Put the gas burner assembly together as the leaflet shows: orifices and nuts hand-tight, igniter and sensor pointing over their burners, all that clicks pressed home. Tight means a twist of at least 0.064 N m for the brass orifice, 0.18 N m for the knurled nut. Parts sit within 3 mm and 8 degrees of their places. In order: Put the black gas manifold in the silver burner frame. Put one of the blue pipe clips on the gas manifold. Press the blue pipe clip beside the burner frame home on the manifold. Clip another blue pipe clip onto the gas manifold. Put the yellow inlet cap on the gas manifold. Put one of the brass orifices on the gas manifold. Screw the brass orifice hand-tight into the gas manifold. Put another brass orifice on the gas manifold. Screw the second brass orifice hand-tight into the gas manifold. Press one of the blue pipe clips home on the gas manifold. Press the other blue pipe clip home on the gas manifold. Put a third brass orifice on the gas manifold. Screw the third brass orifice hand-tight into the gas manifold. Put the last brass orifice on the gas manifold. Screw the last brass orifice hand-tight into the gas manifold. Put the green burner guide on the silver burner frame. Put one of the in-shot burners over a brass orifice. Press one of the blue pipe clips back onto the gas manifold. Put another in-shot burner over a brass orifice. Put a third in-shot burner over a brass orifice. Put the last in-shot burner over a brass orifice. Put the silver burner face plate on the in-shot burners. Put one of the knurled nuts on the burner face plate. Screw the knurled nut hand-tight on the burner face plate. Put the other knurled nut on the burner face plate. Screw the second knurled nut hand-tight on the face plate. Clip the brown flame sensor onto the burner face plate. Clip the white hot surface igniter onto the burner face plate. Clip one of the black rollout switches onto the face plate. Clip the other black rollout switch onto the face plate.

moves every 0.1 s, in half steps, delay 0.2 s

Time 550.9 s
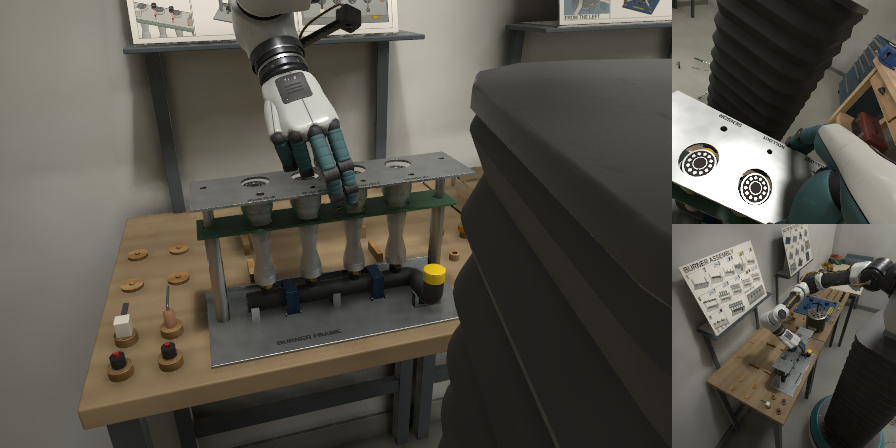C526 R498552383523597501524495403071t514504624i523595625m506586625r490543556l478542551e554486406

R500502497t503535496i498477500
R500502497t502533497i498479501m500490500
R499502499t502532498m500491500
R500502497t502531498
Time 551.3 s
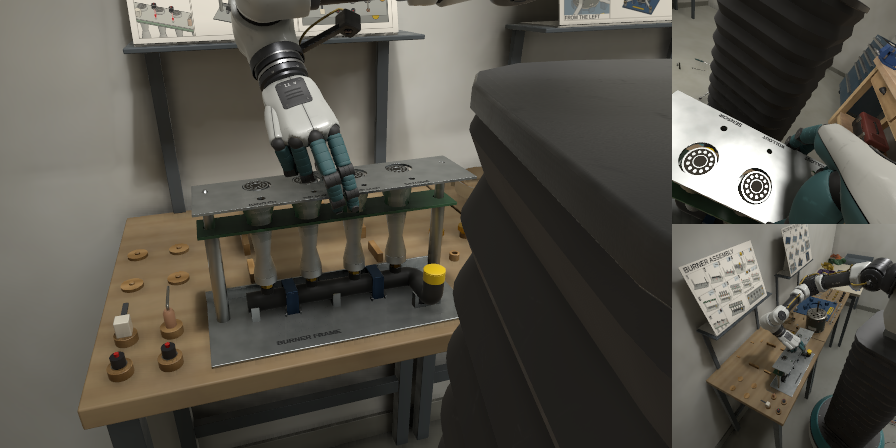C526 R498553383523597501524495403071t515504624i523595625m507586625r490543556l478542551e554489405

R500500497i499478501
R500500497t503536496i499476500m499488498
R499502499t503540494i498474500m499486498
R499502499t503541494i498473500m500485498
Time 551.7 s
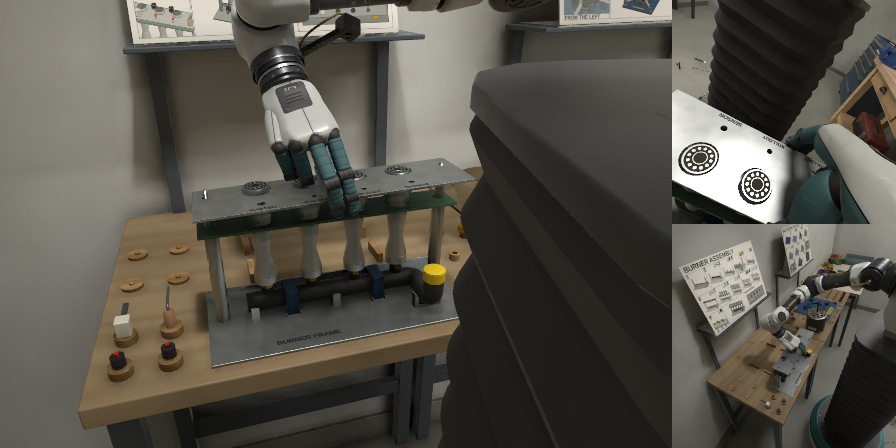C526 R498554383523597501524495403072t515504624i524595625m507587625r490543556l478542551e554490404

R500502497t503540494i498474500m500487498
R500502497t503537495i499475500m500488499
Rt503535496i499478501m500489499
R500496497t502533497i499479501
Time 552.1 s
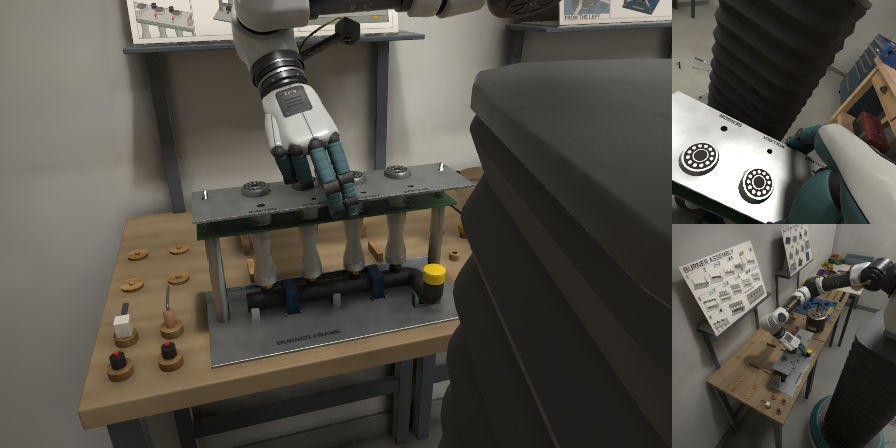C526 R498555383523597501524495403071t515505624i523595625m506586625r490543556l478542551e554492403

Rt502531498i499480501m500491500
Ri499478501
hold
hold
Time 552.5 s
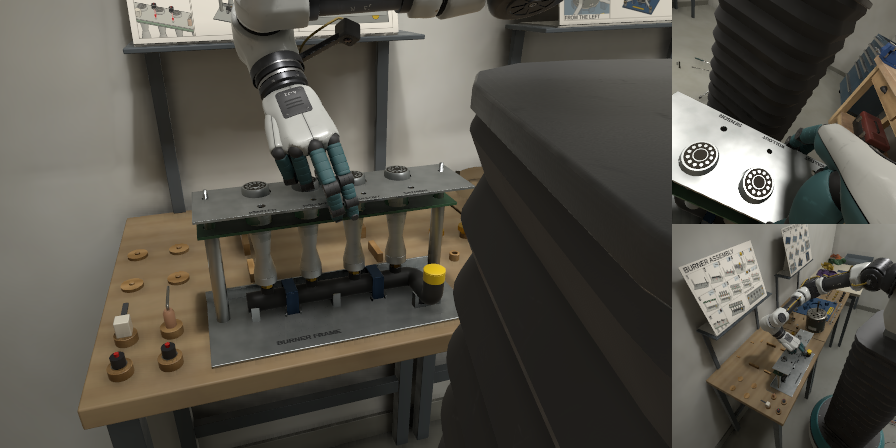C526 R498555383523597501524495403071t515504624i524595625m506587625r490543556l478542551e554492403

hold
Rt502530498i498479501
Rt501514500i499490501m500495500
Rt500499500i500500501m500500501
Rt500498500i500502500m500502500
Rt500497500i500504500m500504500
Rt500490500i500506500m500514499r500498502l500499502
Rt501485499i500506500m500521499r500499504l501498503
Rt500489498i500505499m500519498r500498507l501498506
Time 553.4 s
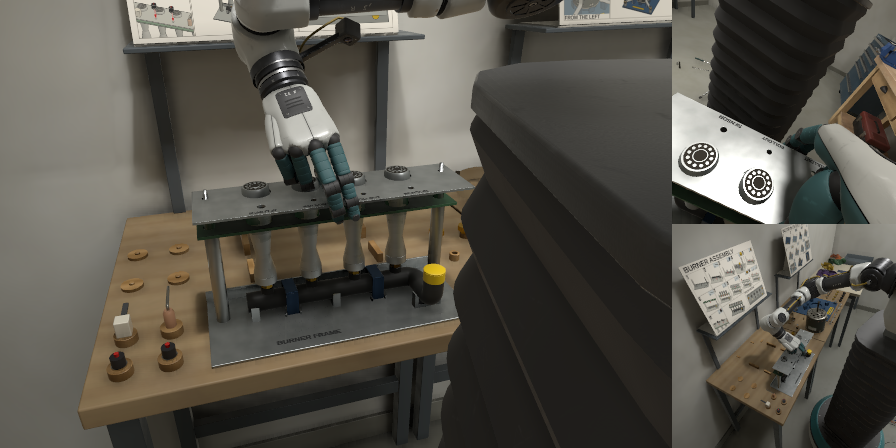C526 R498555382523597501524495403081t515500624i524600625m506591626r490543556l478542551e554492403

Rt500496499i500502499m500506499l500499504
Rm500497500r500500503
Rr500500502l500500502
Rr500500502
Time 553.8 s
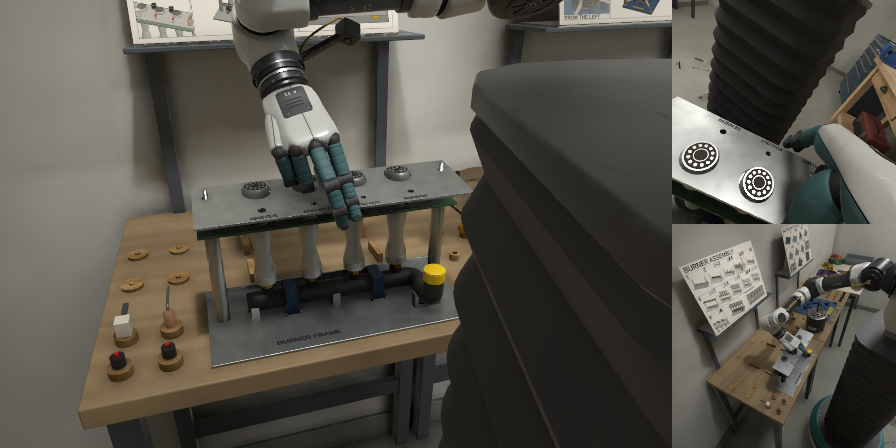C526 R498555382523597501524495403096t515487622i524606624m507610624r490541563l478540557e554492403

hold
Rr500500502l501500501
hold
Rr500499501
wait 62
R500484497
R499466499t500506502i500494502m500494501
R496448499
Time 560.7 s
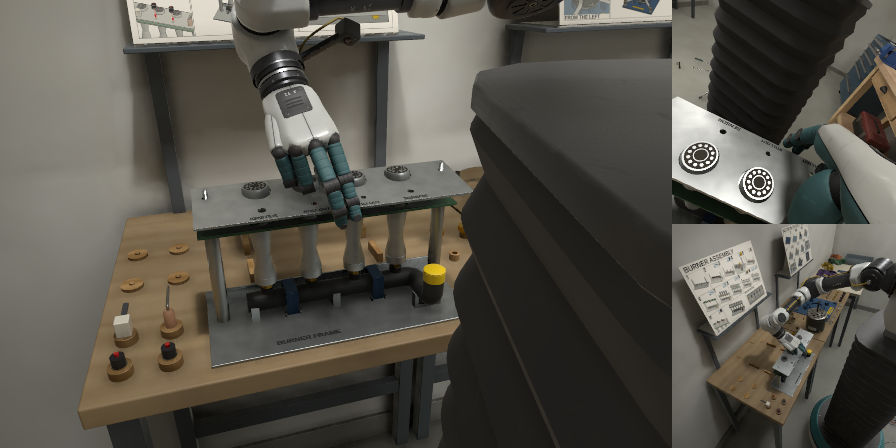C526 R498555382523597501524495403096t515487623i524606624m507607625r490540566l479539559e554492403

R486442500499502501500t500509502i500494501m500498500
R460454504499508507500t500520503i499490502m500494501r500501498l500500499
R435470510500516511500t500509500i500491500m500490500r500501500l500500501
R427482516500518511500t500506499i500491500m500489500r500500501
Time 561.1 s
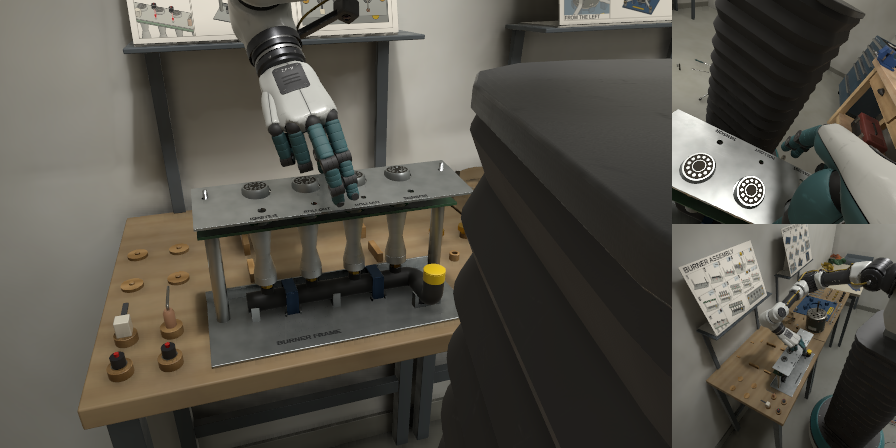C526 R497547383523597501524495403092t515494625i524600626m506602626r490540566l479539559e553483407

R435484518500516511500t500502498i500494499m500489499
R462488511t500507499i500492499m500488499
R486494503t500510500i500491500m500488500
Rt500510500i500489500m500490500
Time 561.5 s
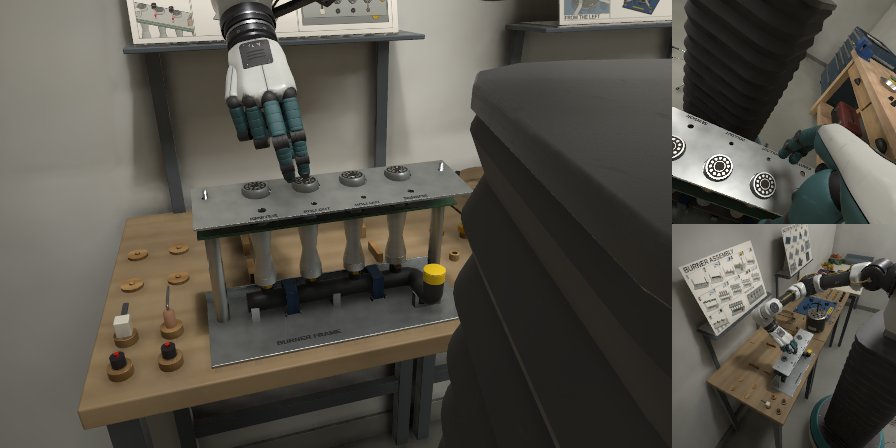C526 R486543385517599499515496401070t515505625i524589626m506591626r490540566l478539560e548488405

Rt500509500i500496500m500496500r500500499l500500499
Rt500501500i500496500m500497500
Rt500505499i500495499m500496499
Rt500500499i500498500m500499500l501500500 B500500495
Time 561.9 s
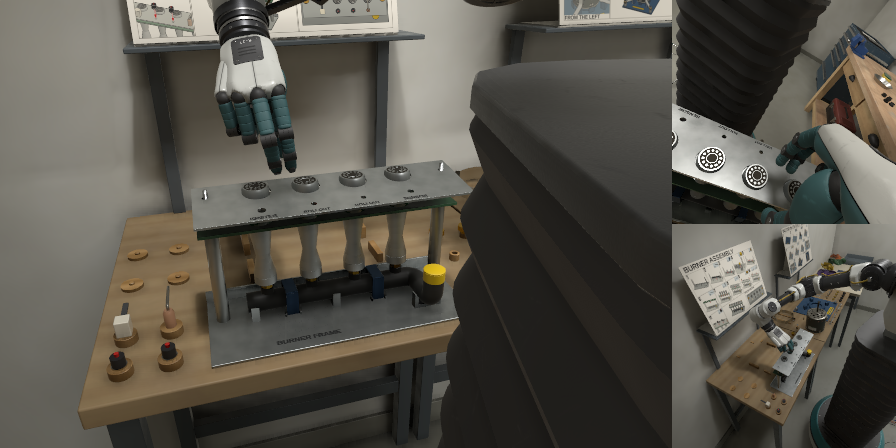C526 R483542386515599498513497401044t515517625i523577626m506577625r490540566l478539560e547489405

Rt499500500 B500500485
Rt500498500 B500501473
B500501460
B500501449
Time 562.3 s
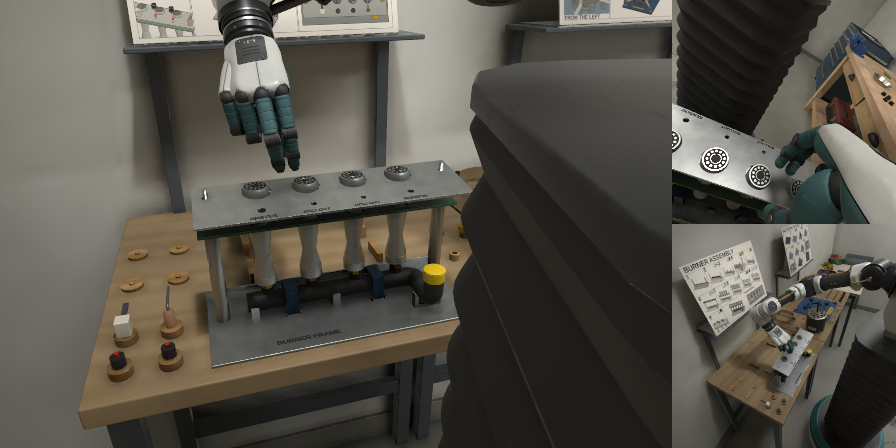C526 R485543388515599498511497401040t515519624i523575625m506575625r490540566l479539559e549489405

B500501439
B500501431
B500501425
B500501422
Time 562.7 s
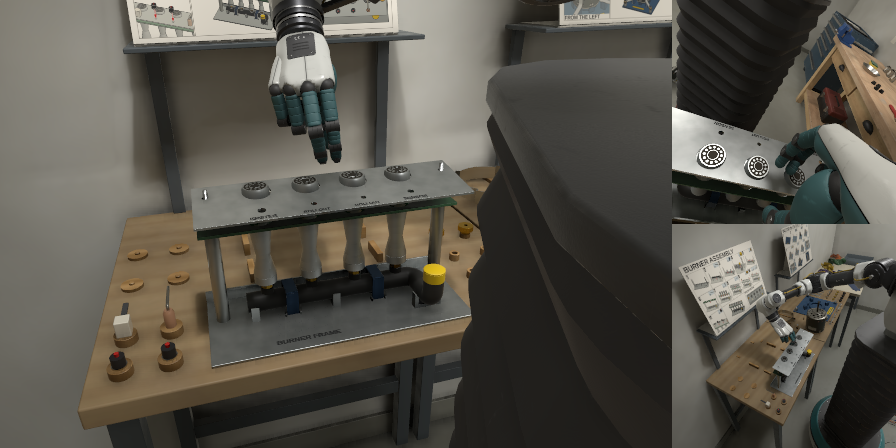C526 R499543395514599496497497400042t515518624i523575626m506575625r490540566l479540559e566489403

B500502419
B500502420
B500501423
B500501427
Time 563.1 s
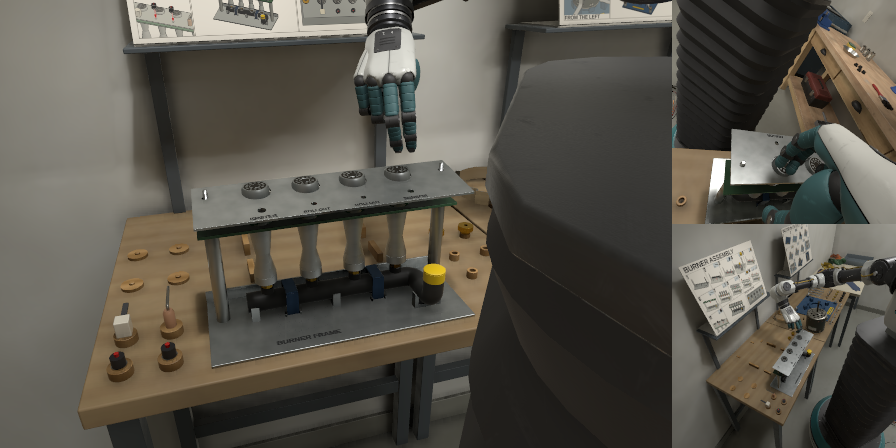C526 R526543404513599493475497403042t515518624i523575626m506575625r490540566l479540559e592489397

B500501434
B500501443
B500501452
B500501464
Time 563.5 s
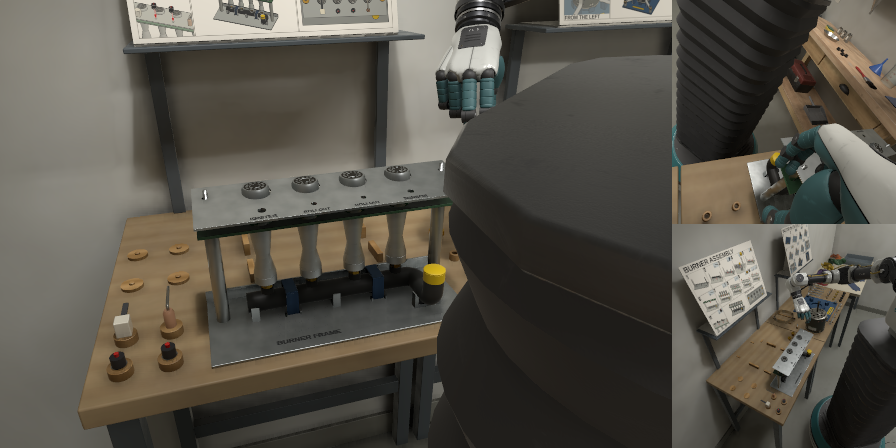C526 R552542406511599491455497411042t515518624i523575626m506575625r490540566l479540559e615489385

B500500477
B500500489
hold
hold
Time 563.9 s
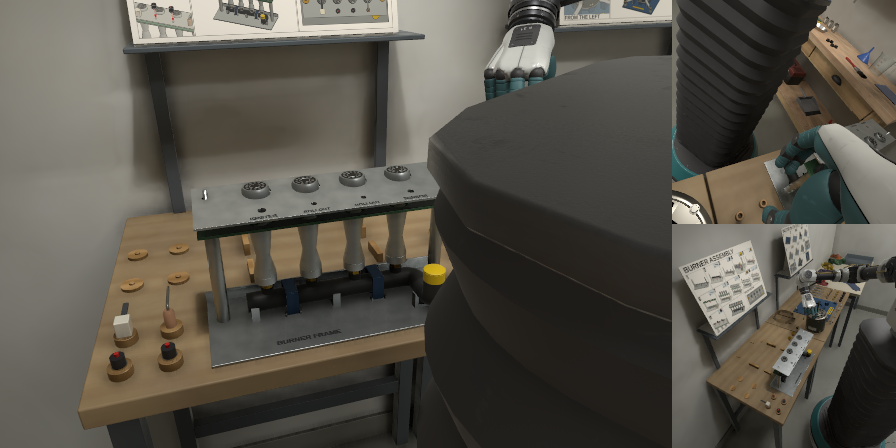C526 R565542405510599489445497416042t515518624i523575626m506575625r490540566l479540559e626489377

hold
hold
hold
R482508513501504501500
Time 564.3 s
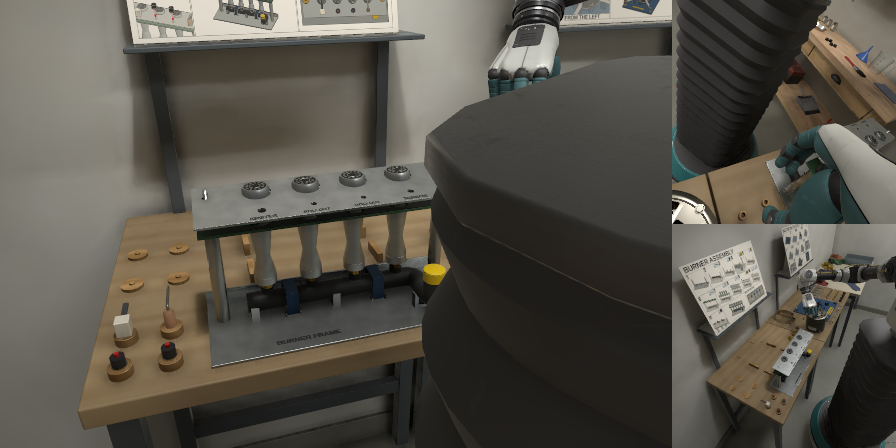C526 R566543405510599489445497417042t515518624i523575626m506575625r490540566l479540559e626489377

R465520530504510504500
R450540546506518506500
R446554554507524504500
R446570554507530504500
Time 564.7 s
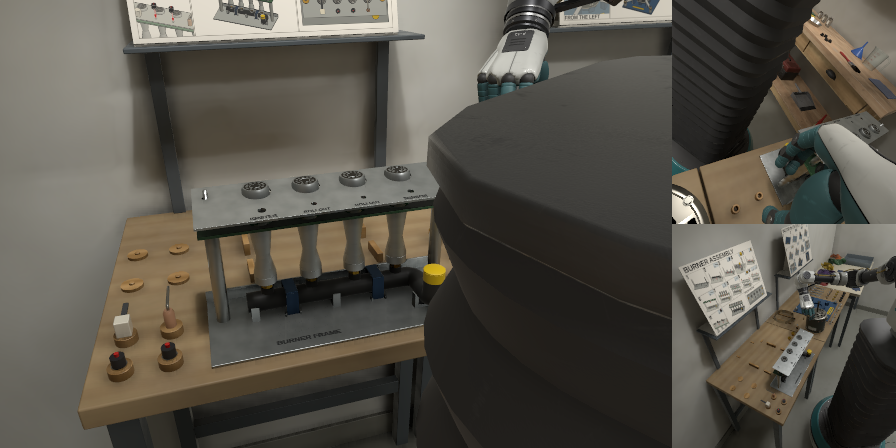C526 R562545409508599490441497419042t515518624i523575626m506575625r490540566l479540559e622494376

R450578552507532504500
R453584549510532504500
R454586545510528504500
R454584539510524504500
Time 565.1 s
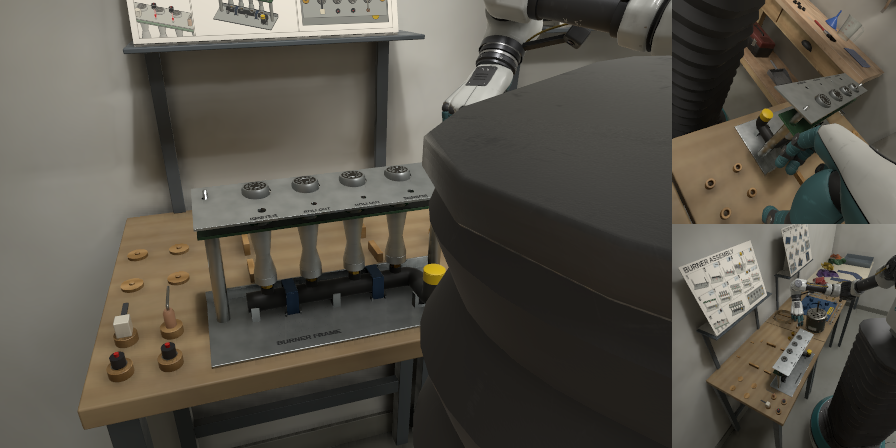C526 R552559420503600493427497432042t515518624i523575626m506575625r490540566l479540559e607507375

R457578533509520503500
R465566528510514501500
R472554520508508500500
R485530510506504500500
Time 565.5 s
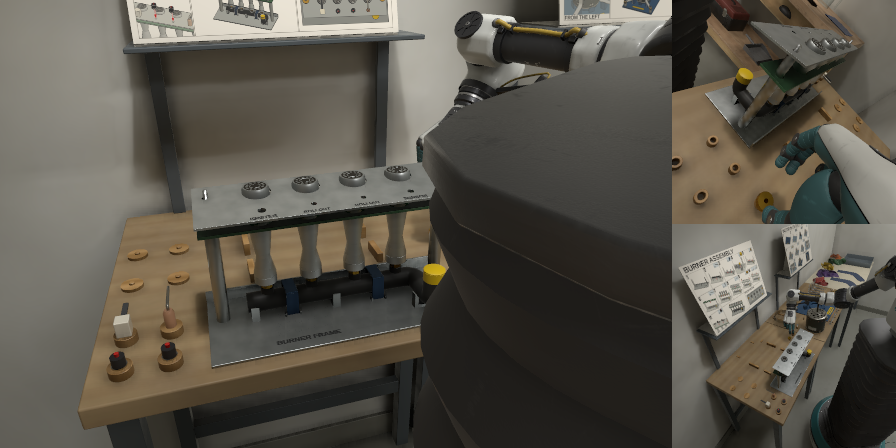C526 R543576428500600497417498444042t515518624i523575626m506575625r490540566l479540559e592513374

R494510503
hold
hold
hold
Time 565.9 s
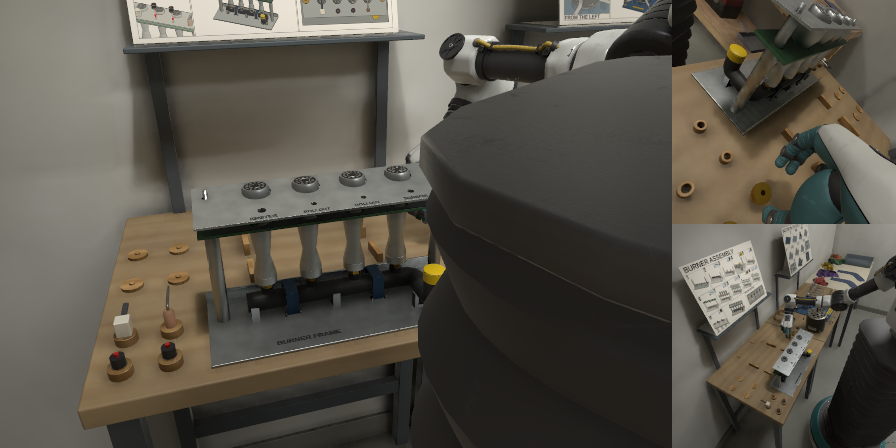C526 R540582430500600499416500446042t515518624i523575626m506575625r490540566l479540559e584513374

hold
hold
R501496496
hold
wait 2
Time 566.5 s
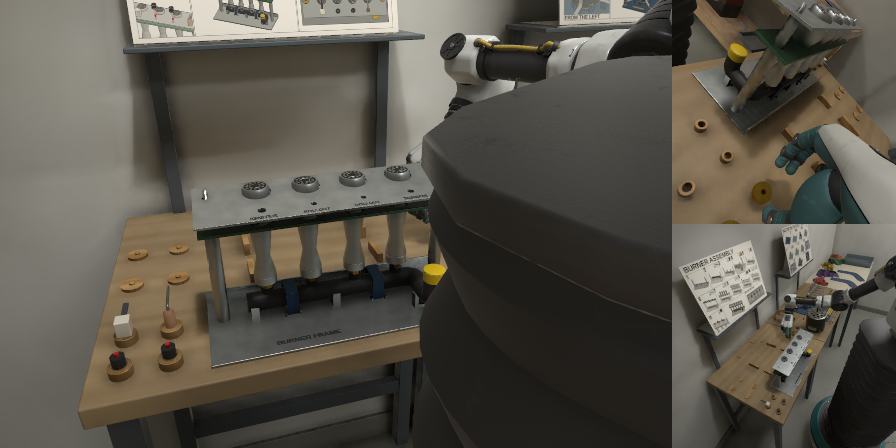C526 R540581430500600500416500446042t515518624i523575626m506575625r490540566l479540559e585513374

R501514496501502501500
R504534496
R504540496
R500528497
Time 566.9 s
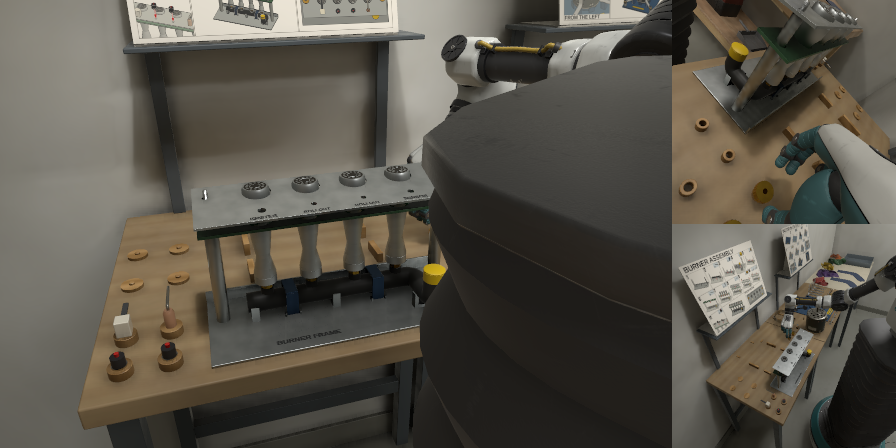C526 R541583430500600500415500447042t515518624i523575626m506575625r490540566l479540559e585514374

R500518497
R498510496
R500502497
hold
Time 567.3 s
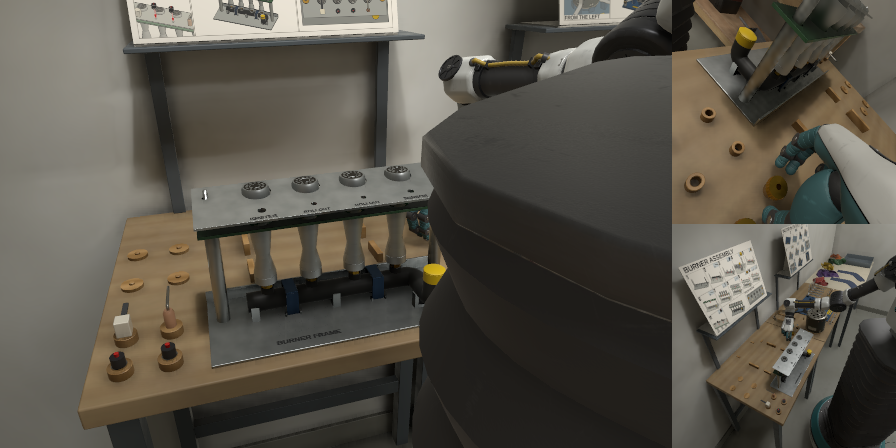C526 R541590430500600500415500447042t515518624i523575626m506575625r490540566l479540559e581513375

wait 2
Rt500503500i500498500m500499500
R501498496t500507499i500496499m500497499r500500499l500500499
Rt500504500i500494499m500495500r500500501l500499500
Rt500503501i500495500r500500501
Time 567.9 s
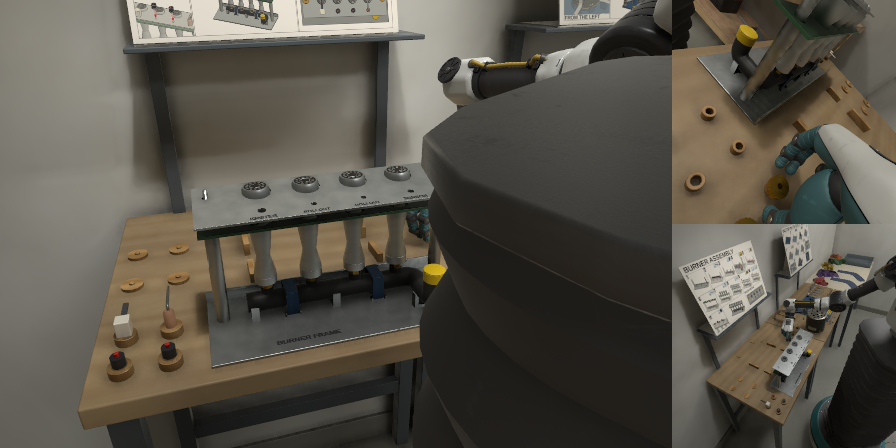C526 R541590430500600500415500447039t515520624i523574626m506575625r490540566l479539559e580513375

Rt500502501m500496501l500500501
Rt500503500i500497500m500496500
Rt500504500i500496500m500495500
Rt500504500i500496500m500495500
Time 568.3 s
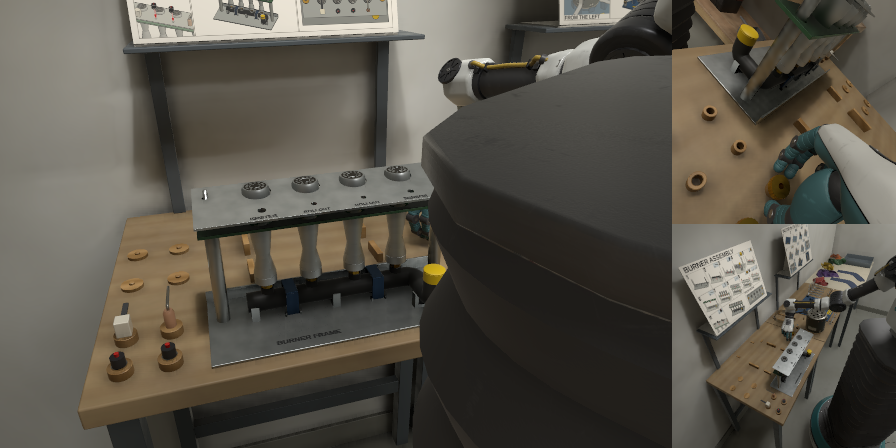C526 R541590430500600500415500447029t515524624i523568625m506569625r490540566l479539560e580513375

Rt500504500i500496500m500495500
Rt500504500i500496500m500495500
Rt500499500i500495500m500499500
Rt500504499i500499500m500498499
Rt501510497i499498499m500496498r500500498l500500498
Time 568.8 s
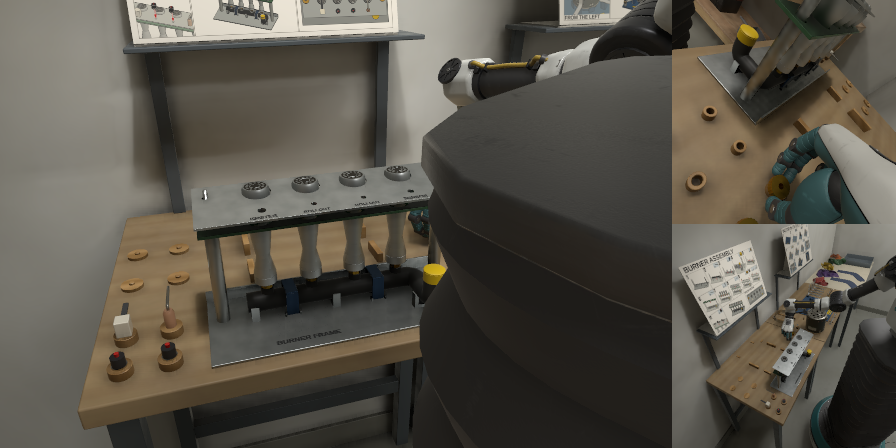C526 R541590430500600500415500447020t515528625i524563625m506564626r490540566l478539560e580513375

Rt501515496i499497498m500495497r500500497l501500497
Rt501511497m500496498r500500497
Ri500495499m500494498r500500497l501501497
Rr500500497
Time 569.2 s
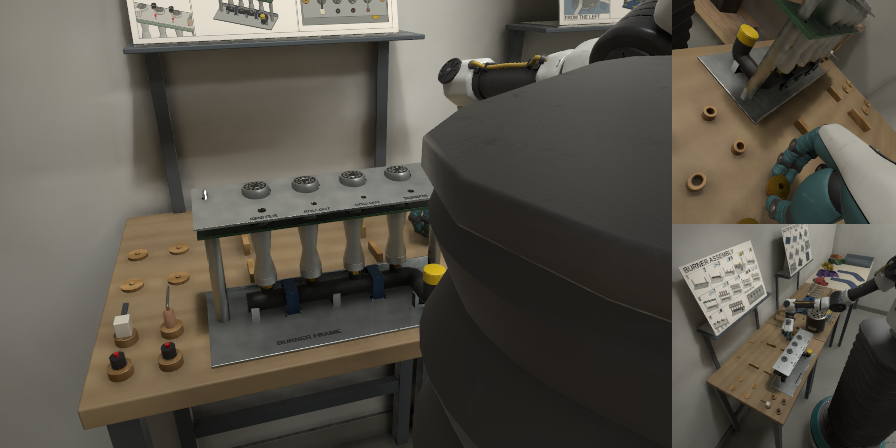C526 R541590430500600500415500447019t515529624i523563625m506563625r490540565l478539559e580513375

Rt500510498i499494499r500500497l500500498
Rr500500497l500500498
R500492497t500511497l500500498
R500474497t501512497i499495498m499494498r500501497l500501498
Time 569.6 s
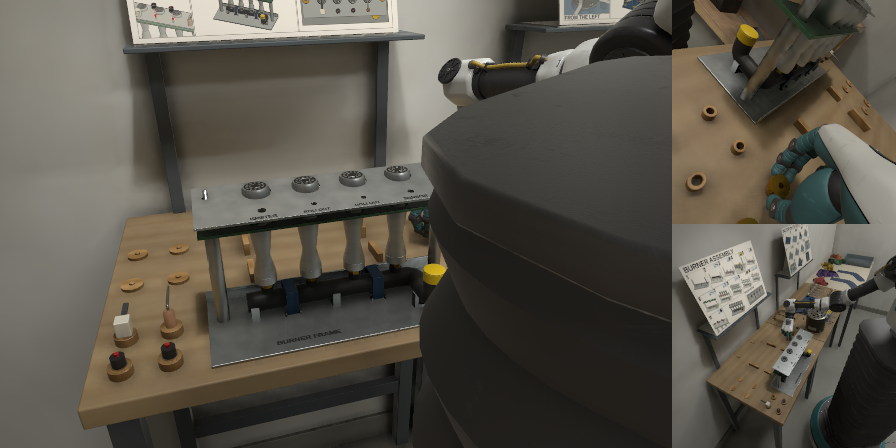C526 R541590430500600500415500447018t516529624i524563626m507563625r490540561l479540555e580513375

R501450496l500501498
R498422487
R495404476500498500500r500501499l500501499
R492392465t501513496i499494498m500493497
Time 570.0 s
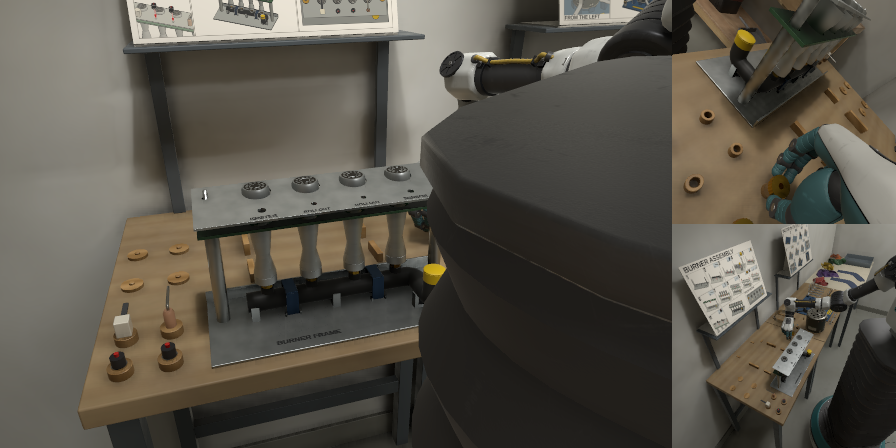C526 R541588430500600500415500447018t515529624i524562625m506563625r490541558l478541553e584514374

R491390458499496501500t501514496r500501499
R486392451499496501500r500501499
R485394447
R483400440499496499500r499501499
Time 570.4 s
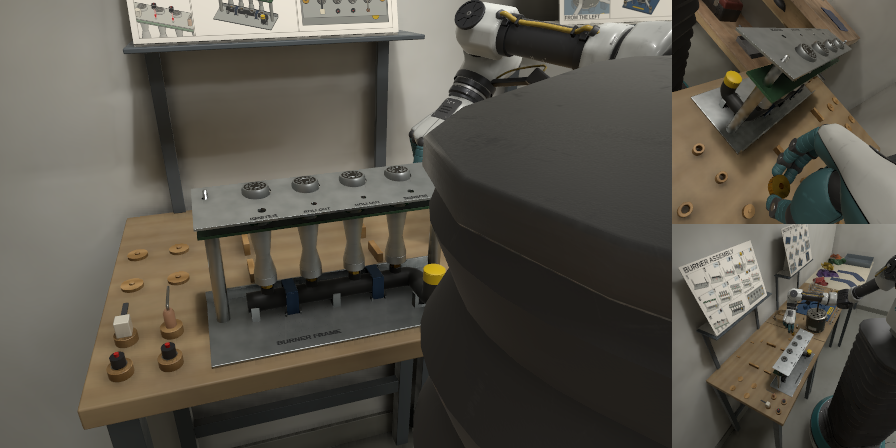C526 R540567424500600501416500446018t515530624i523562625m506563625r490542557l478542551e597514371

R483408434
R481428421
R481450416499498501500
R484478418
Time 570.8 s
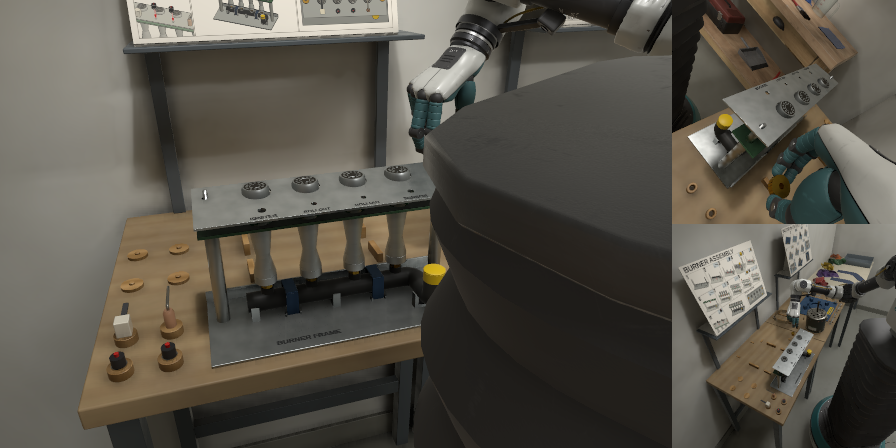C526 R537548413500600501418501443018t515530624i523562625m506563625r490543556l478542551e608509372

R487496432
R492504459
hold
R497498497
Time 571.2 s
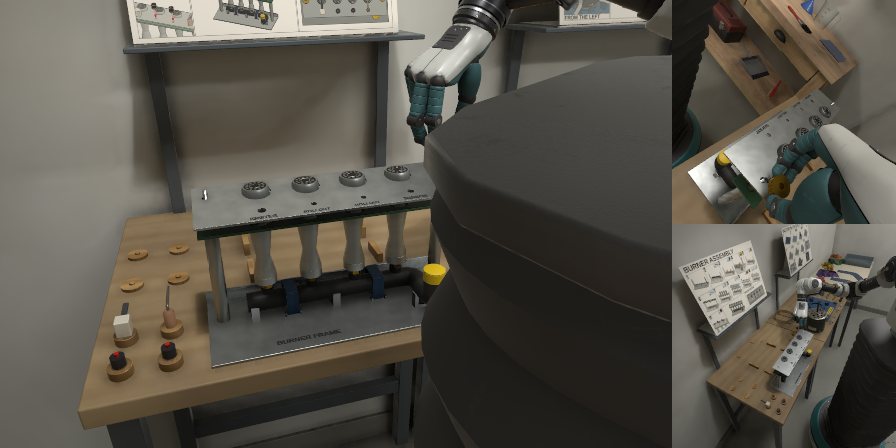C526 R534543398500600501418500442018t515530624i523562625m506563625r489543556l478542551e615508369

hold
hold
hold
hold
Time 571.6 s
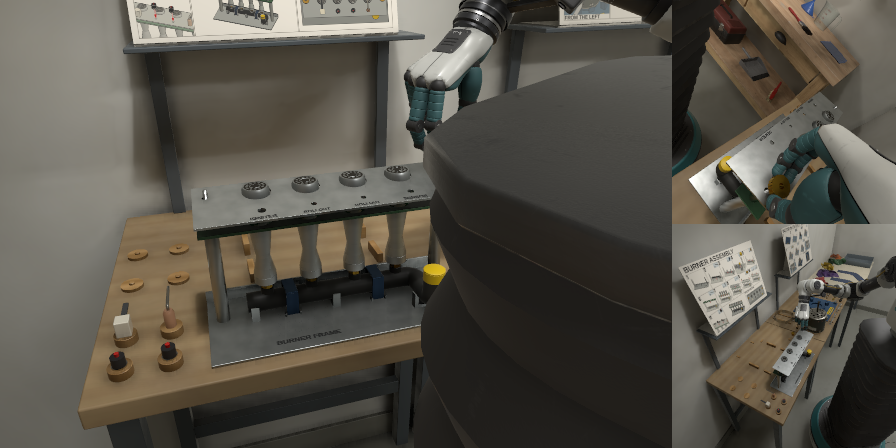C526 R533543396499600500418500443018t515530624i523562625m506563625r489543556l478542551e615509368

R499500499
R497500500
hold
hold
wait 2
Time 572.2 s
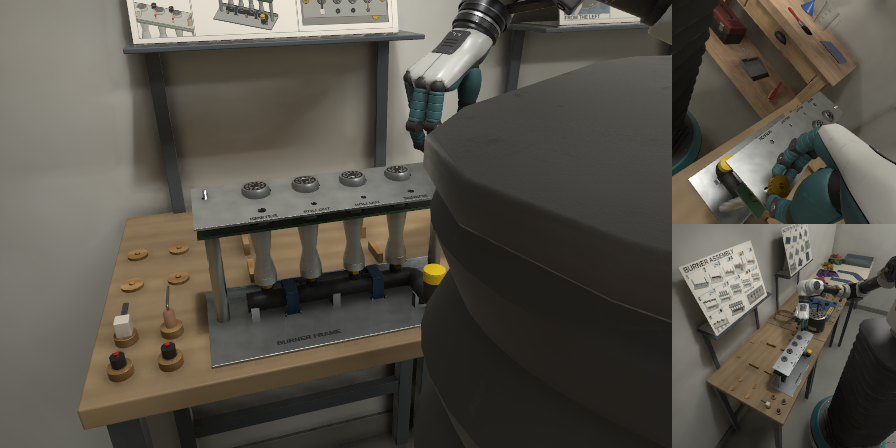C526 R533544397499600500418500443018t515530624i523562625m506563625r489543556l478542551e615510368

R498500496
R498504496
R499506499
R499506499
R499506499
R499504499
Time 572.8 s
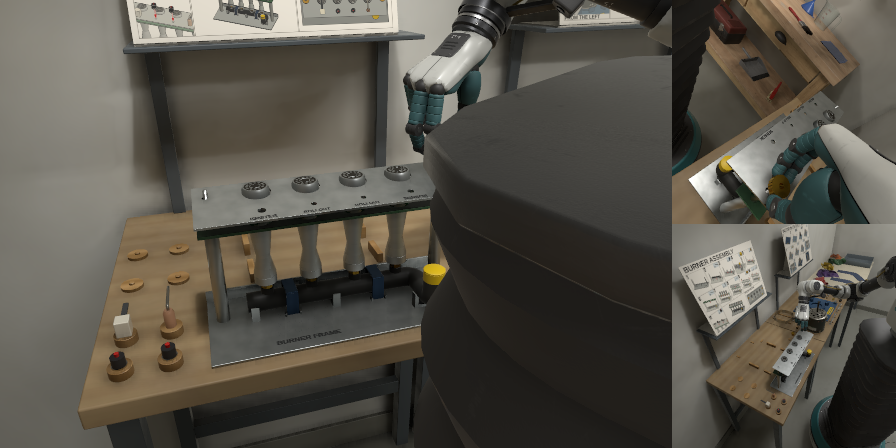C526 R533545396499600500418500443018t515530624i523562625m506563625r489543556l478542551e614510367

R499504499
R499502499
R499504499
R499504499
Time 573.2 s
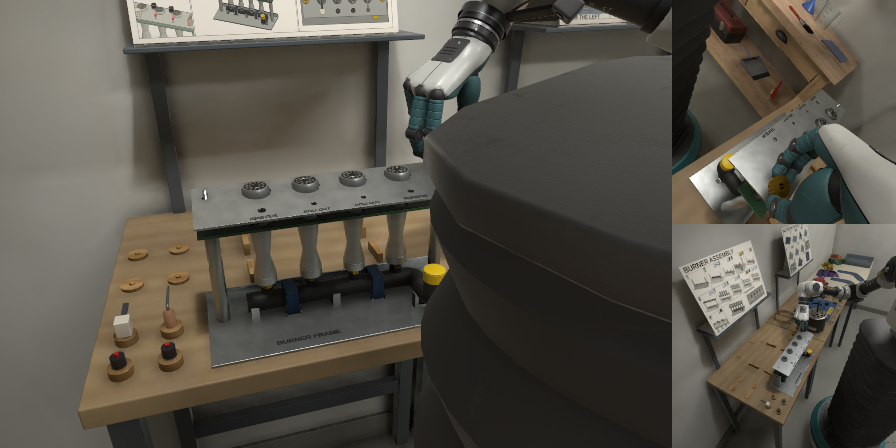C526 R533546397499600500418500443018t515530624i523562625m506563625r489543556l478542551e614511367

R497504497
R499502499
R499500499
hold
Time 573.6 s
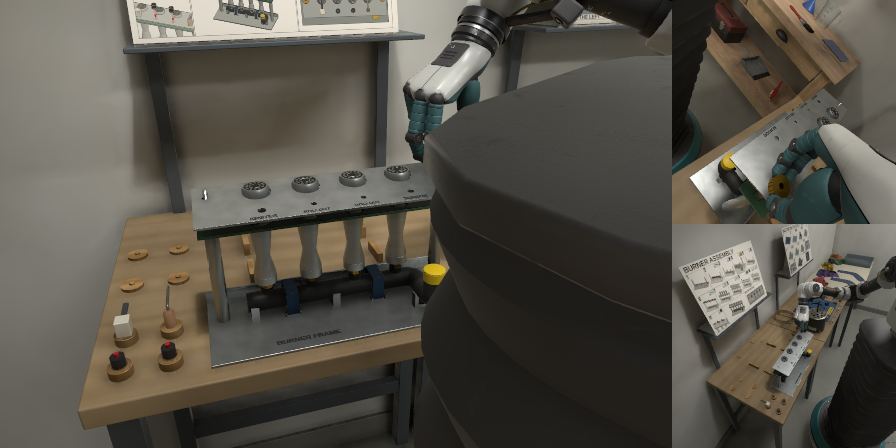C526 R533547396499600500418500443018t515530624i523562625m506563625r489543556l478542551e614512366

hold
R497496500500508500500t501517495i499492498m500492497
R497496500500520500500t501518495m500491497
R497496500501554499500t501518494
R497496500501584499500i498491497
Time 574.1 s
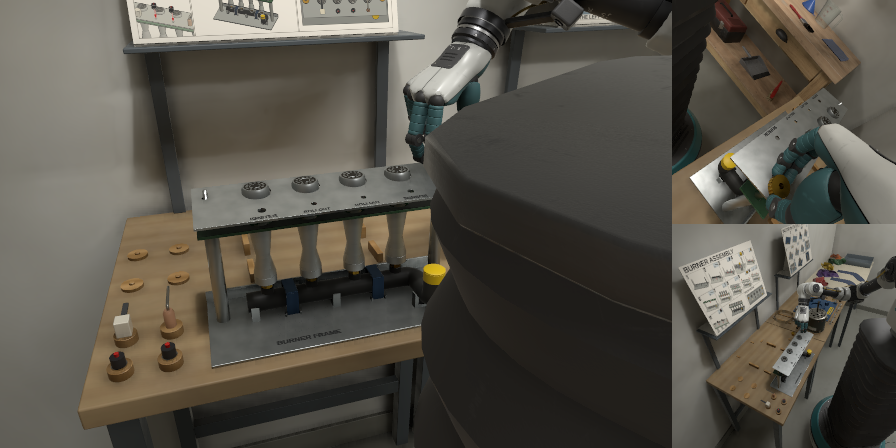C526 R533548397499600500417500444018t515530624i524562625m506563625r489543556l478542551e614512366

R499496499500604500500m499491496
R497498497499608501500
R496498499501604501500
R496496499500598500500
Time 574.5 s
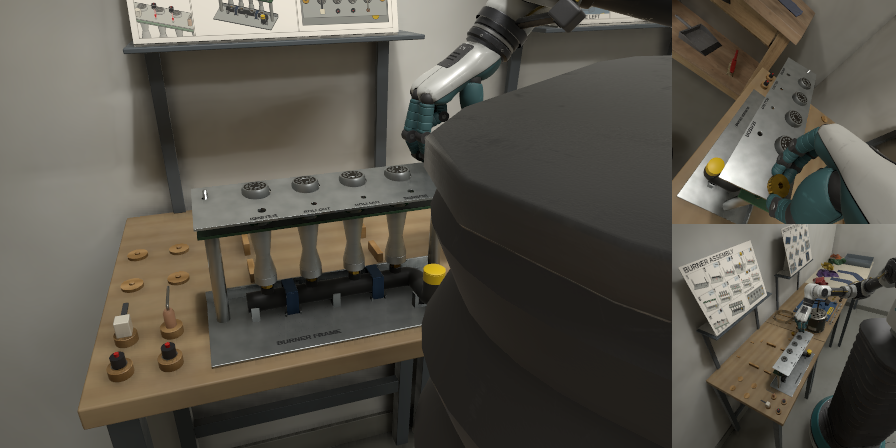C526 R533547397501600500401501488017t516530624i524563625m506563626r489543556l478542551e625508362

R497496500501594499500
R497496500501592499500
R497496500501590499500t501516495i499492498m500492497
R497496500500564497500t500507498i500496499m500496499
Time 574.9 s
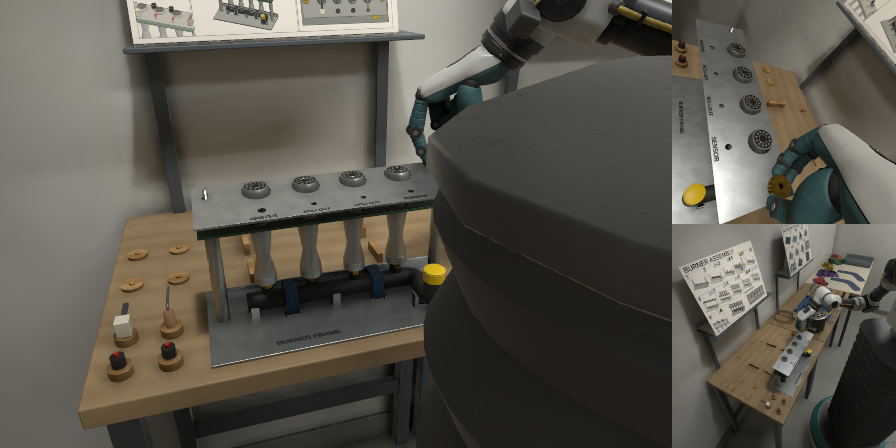C526 R533547396499600500415499552017t515530624i523562625m506562625r489543556l478542551e617523342

R497498500500528497500t500499500i500501500m500501500
R499498501500480497500t501498500i500503500m500502500
R499498501501442499500t501497500i499505500m500504500
R500498500500418500500m500503500
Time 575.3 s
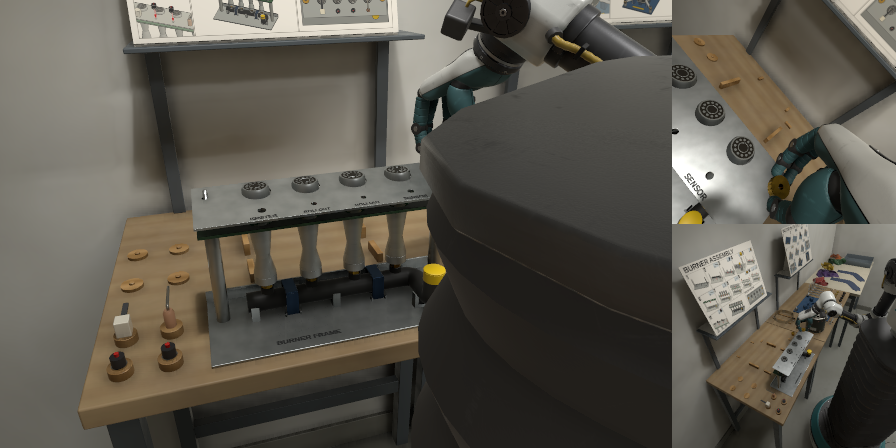C526 R533547396499600500444499583018t514529624i524562625m506563626r489543556l478542551e597534325

R498498496499408499500i500502500
R498498496499406499500
R496498496497402500500i500501500m500502500r500500503l501498502
R496500496497400500500i500501500r500499504l500499503
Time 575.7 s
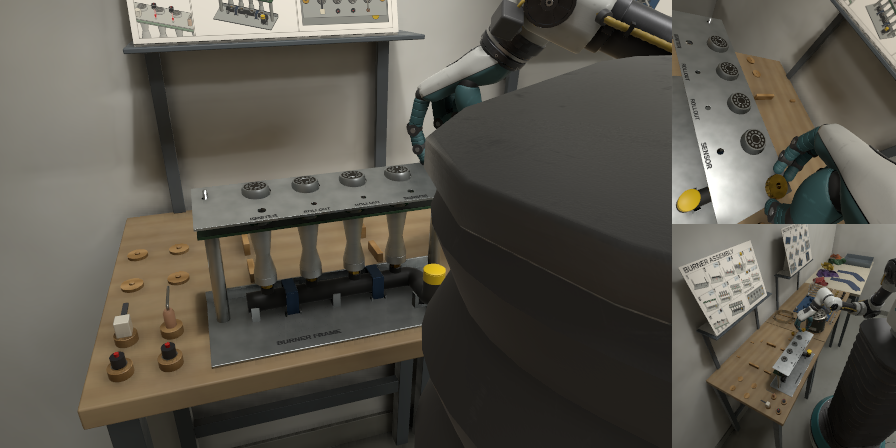C526 R533547397500600501417499556026t515525624i523567625m506567626r489543556l478542551e617523343

R496498499497396500500r500498507l501498506
R497498500499390501500r500499504
R497496500499384501500r500501503l500500503
R496496499499380501500r500500502l500500502
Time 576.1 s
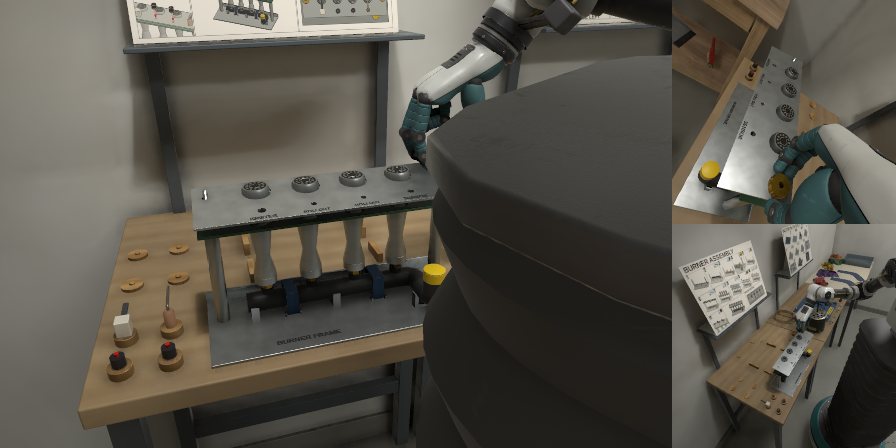C526 R533548397501600501401501486028t515525624i523568625m506568626r490541560l478540555e624509361

R494496497497384500500t500505500i500495500m500494500r500499503l500500502
R496496496497422500500
R496496496497472500500i500495500m500494500
R500496497499538499500t500501500i500499500m500499500
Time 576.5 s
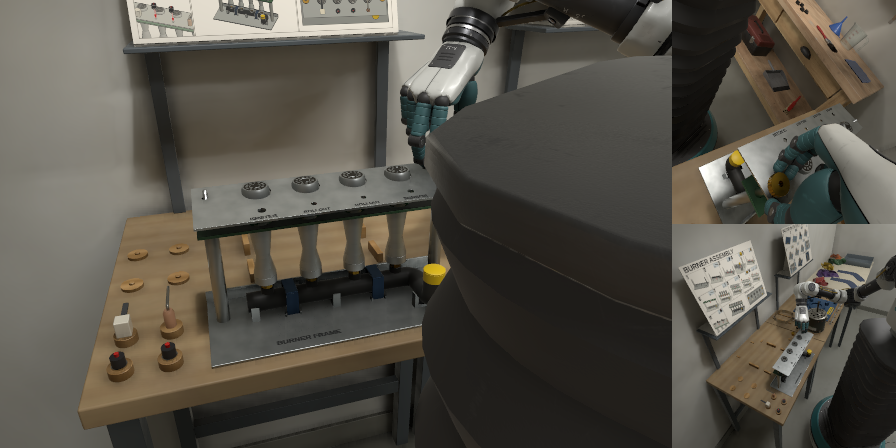C526 R533548397500600501438501422026t515526624i523567625m506567626r490541564l478539559e603516367

R503496497500588500500t500508498i500496499m500497498r500500499l501500499
R504498496500612500500t501515496i499493498m500494497r500500497l501500497
R501498496501614501500t503518494i498491497m500492496
R498496496500610500500t504516495r500500497l501500497
